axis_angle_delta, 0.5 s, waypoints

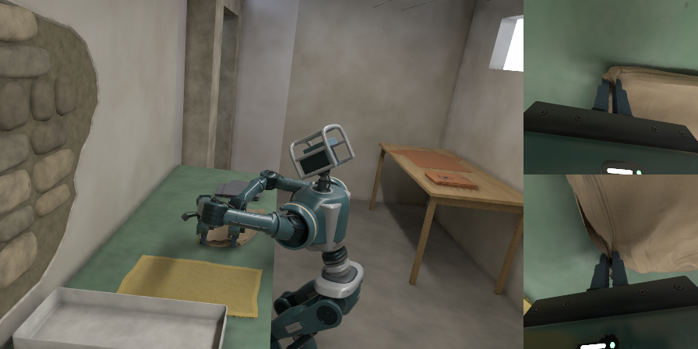R 352 133 19, 7 -15 -99, 41 -89 17, 7. L 471 197 20, 8 -15 -99, 42 -89 17, 7. Base. Camera -421 1470 866, 43 -85 -31, -87 -47 10

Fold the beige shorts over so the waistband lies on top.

right position: 0.5 -1.2 2.8; rotation: 0.82 0.57 0.03 1.5; gripper: 0.4
left position: 0.6 -1.1 2.8; rotation: 0.88 0.45 0.14 1.6; gripper: 0.7
base: 0.0 0.0 0.0
